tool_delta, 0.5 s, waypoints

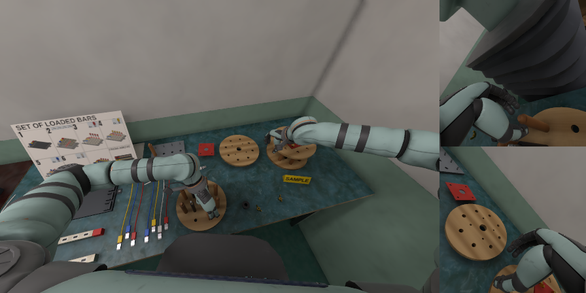R 225 491 418, 0 100 0, -29 0 96, 42, tips 13 12 105, 20 66 105, 6 67 106. L -43 548 166, 1 100 3, -72 -1 69, 26, tips 12 -20 105, 20 -59 105, 5 -59 105. Base. Head 3 49. Camera 663, 0 76 65, 100 0 0

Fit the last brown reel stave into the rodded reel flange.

R500500500500500500501t500499500i500500500m500500500 L495581428500502457499t500501500i500500500m500501500 B500500500
